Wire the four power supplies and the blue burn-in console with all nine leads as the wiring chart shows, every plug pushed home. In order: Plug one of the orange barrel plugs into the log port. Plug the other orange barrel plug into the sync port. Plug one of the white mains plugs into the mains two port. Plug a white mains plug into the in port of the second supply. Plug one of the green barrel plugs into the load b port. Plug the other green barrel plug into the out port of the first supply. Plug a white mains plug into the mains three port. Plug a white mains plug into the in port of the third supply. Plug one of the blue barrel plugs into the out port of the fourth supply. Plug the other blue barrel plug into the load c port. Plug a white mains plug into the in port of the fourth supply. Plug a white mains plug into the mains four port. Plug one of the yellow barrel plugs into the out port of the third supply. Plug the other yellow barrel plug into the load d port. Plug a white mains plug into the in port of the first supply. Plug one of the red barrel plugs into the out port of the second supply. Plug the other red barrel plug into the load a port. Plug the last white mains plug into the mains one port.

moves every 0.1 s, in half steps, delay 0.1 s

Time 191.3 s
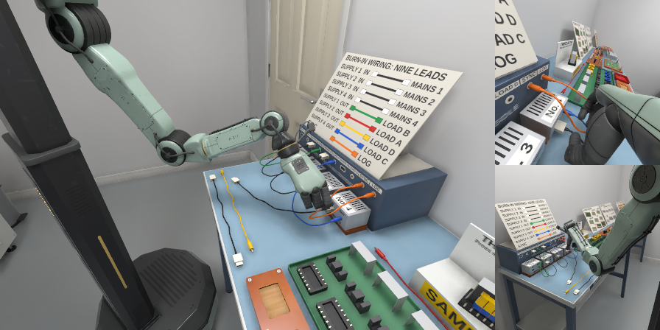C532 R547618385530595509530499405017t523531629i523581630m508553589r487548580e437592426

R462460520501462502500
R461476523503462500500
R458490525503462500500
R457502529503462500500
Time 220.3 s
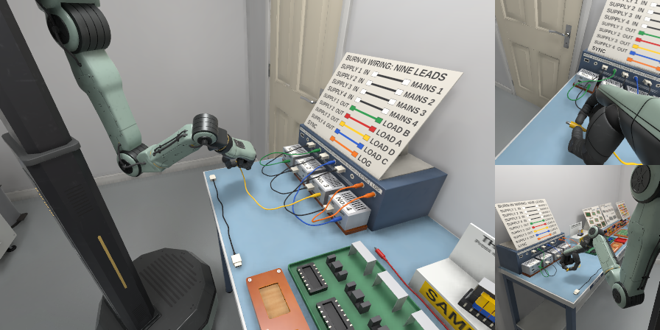C532 R489618437486593533595502532000t523543628i525566630m508554576r487551568e398605432

R549458471498538501500t502520489i504481488
R554464467496536501500t503522487i504480486
R557472462496536501500
R558478460498536501500
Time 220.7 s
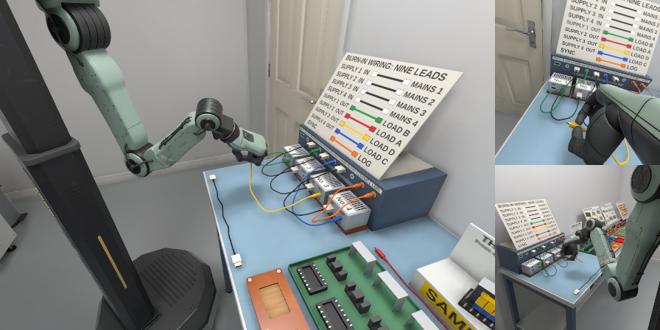C532 R501609430495594534600504503000t523543628i525566630m508554576r487552567e406604430

R559480458498536501500
R560480456498538501500
R560482459498538501500
R560482459498536501500
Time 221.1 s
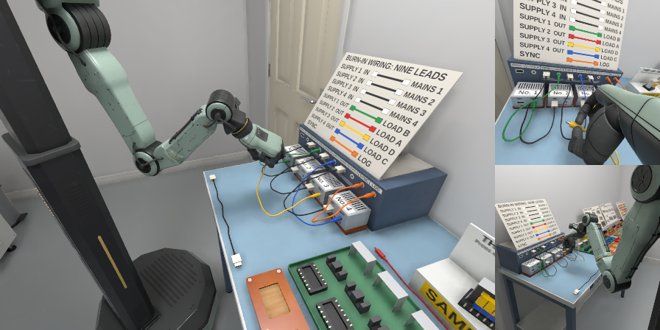C532 R515604420503594535597506475000t523543628i525566630m508554576r487552567e416601427

R560482459498536501500
R561482458498538501500
R560482459498538501500
R560482459498536501500
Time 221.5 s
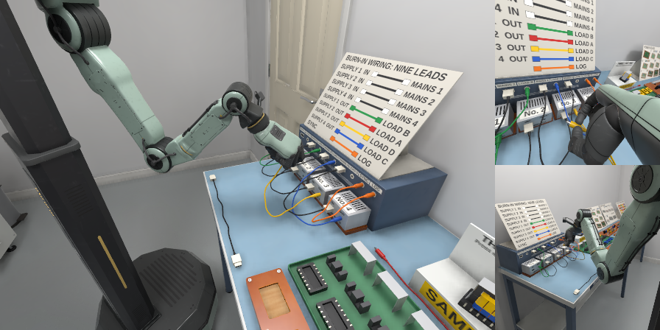C532 R529600411511594533585508448000t523543628i525566630m508554576r487552567e427597424

R560486462498536501500
R558494466500538503500
R557504472500538503500
R556512479498536501500
